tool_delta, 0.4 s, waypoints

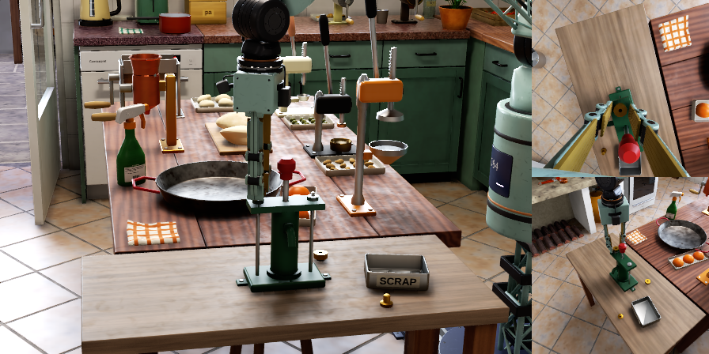R -7 581 1721, 0 100 0, 21 0 98, 42. Camera 1562, 0 31 95, 100 -1 0

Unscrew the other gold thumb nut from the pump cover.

R500500501500500538470
